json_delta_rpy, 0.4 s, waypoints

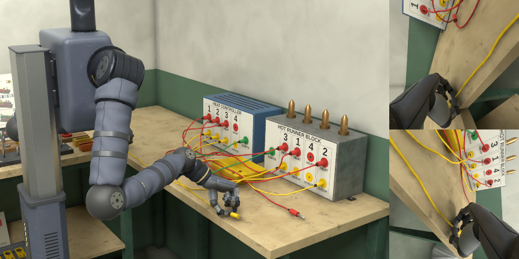R 357 -318 852, 3 -52 -86, 100 6 0, 0, tips 17 40 106, 19 52 108, 6 44 66, -10 40 58, -21 40 53. L 305 430 852, -4 51 -86, -100 -7 0, 0, tips 18 -38 106, 19 -51 108, 6 -44 66, -9 -40 59, -21 -40 54. Base. Camera -403 -1475 1542, 46 84 -29, 87 -49 0

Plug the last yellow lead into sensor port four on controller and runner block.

{"right": {"position": {"x": 17.1, "y": 4.6, "z": 38.7}, "rotation": {"roll": 0.2, "pitch": 0.2, "yaw": 5.7}, "thumb": {"thumb_x": 3.0, "thumb_y": 15.0, "thumb_z": -9.0}, "index": {"index_x": 3.0, "index_y": -16.0, "index_z": -10.0}, "middle": {"middle_x": 0.0, "middle_y": 1.0, "middle_z": -3.5}, "ring": {"ring_x": -0.5, "ring_y": 2.0, "ring_z": -2.7}, "little": {"little_x": -0.1, "little_y": 1.2, "little_z": -2.4}}, "left": {"position": {"x": 15.6, "y": -20.7, "z": 36.2}, "rotation": {"roll": 0.0, "pitch": 0.3, "yaw": -5.8}, "thumb": {"thumb_x": 1.0, "thumb_y": -10.0, "thumb_z": -5.0}, "index": {"index_x": 2.0, "index_y": 10.0, "index_z": -7.0}, "middle": {"middle_x": 0.0, "middle_y": -0.9, "middle_z": -0.1}, "ring": {"ring_x": -0.6, "ring_y": -1.6, "ring_z": -0.5}, "little": {"little_x": 0.0, "little_y": -0.9, "little_z": -0.7}}, "base": {"forward": 0.2, "left": 0.0, "turn_left": 0.0}}
